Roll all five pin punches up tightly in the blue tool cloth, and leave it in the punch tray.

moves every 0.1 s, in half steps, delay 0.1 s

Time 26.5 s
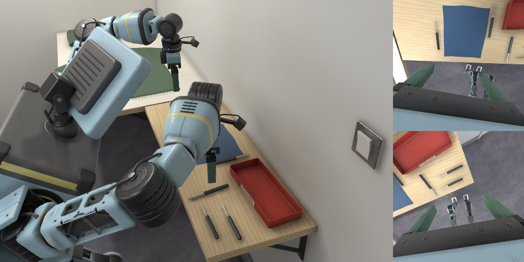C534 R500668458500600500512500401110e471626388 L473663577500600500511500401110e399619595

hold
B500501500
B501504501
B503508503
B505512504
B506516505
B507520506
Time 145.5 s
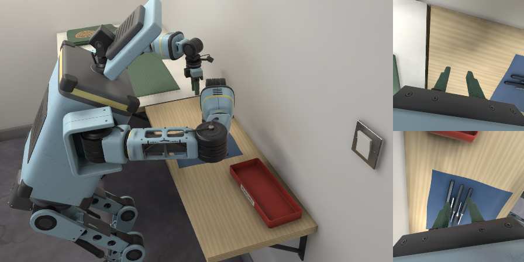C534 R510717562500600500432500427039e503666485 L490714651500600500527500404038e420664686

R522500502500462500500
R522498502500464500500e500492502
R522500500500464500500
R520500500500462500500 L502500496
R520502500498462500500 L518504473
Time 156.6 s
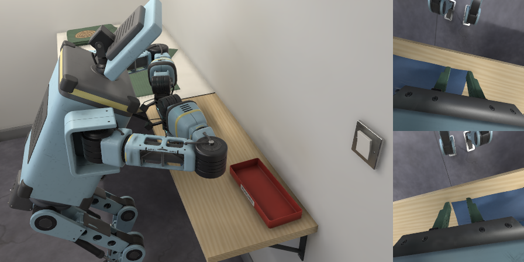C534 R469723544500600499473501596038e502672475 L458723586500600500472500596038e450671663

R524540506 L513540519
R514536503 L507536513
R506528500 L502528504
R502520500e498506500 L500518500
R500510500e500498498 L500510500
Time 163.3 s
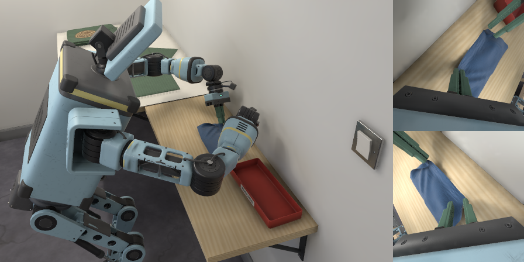C534 R527726565485585551594528480027e499683469 L517726601515584449431472434002e442684669

R500498498 L500498502
R500500500
hold
hold
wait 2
R498486494492492493500 L496486504512508499500e508476499
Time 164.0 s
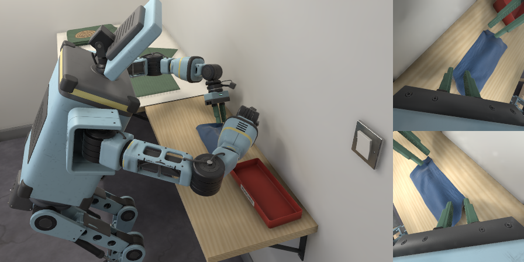C534 R527725565485585551594528480027e499683468 L517725602515585449431472434026e442684669

R495474490485482487482 L490474505522516498482
R489474489479478484500 L484474501524522498500
R483484493477478484500 L480486497526524498500
R476492496479476484500 L477494488526524500500
R470500500479474486500 L475500482526524502500
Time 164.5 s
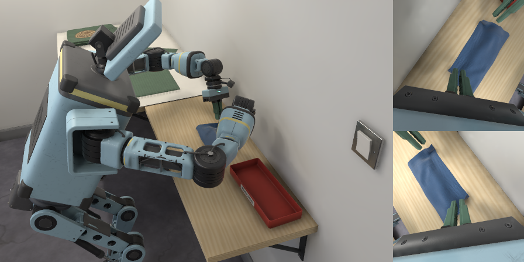C534 R524720562488592536598516492007e501677472 L514721602510592463421485441006e445677667

R468504502477474488500 L474504478526526502500
R468504502477476488500 L474504478526526502500
R468504502477476488500 L473504480526524502500
R468506502477476488500 L475506480526524502500
R470512502479476490500 L475512480524524502500e522482472
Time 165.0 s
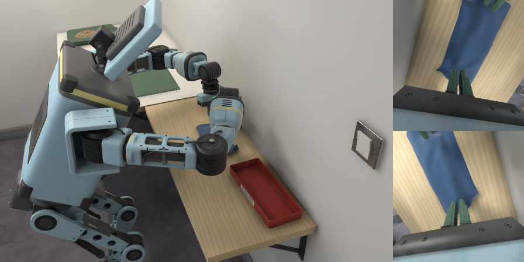C534 R516721563494599514599504513007e503672479 L507721597502599485409496459006e451672661

R474520502483480491500 L479520482520520501500
R484530501488488495500e501500518 L489530489512512501500
R494536500 L494536496
R498530500 L500530500
R500520500 L500518500
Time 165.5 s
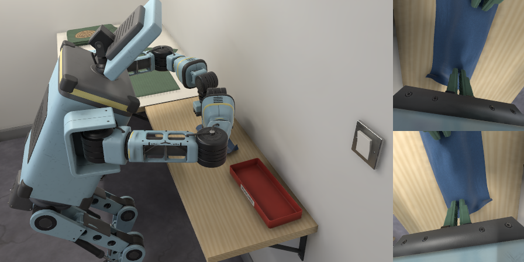C534 R510727563499600499596501528007e503672486 L502728593500600500404500472006e455671655

R500508500500500498497 L500508500
R500506500500500500500 L500504500
R500506500500500502508
L500504500500500502500
hold
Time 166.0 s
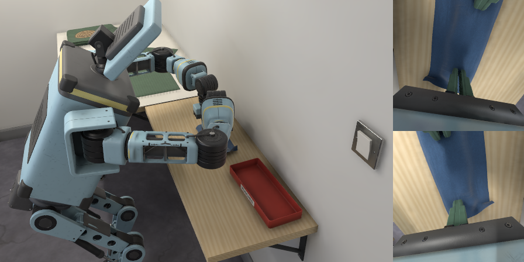C534 R510729563500600500596500528000e503673486 L502730593501600500404500472006e455672655

hold
hold
R494506498 L494504498
R486504495 L486504495
R478504494 L480504495
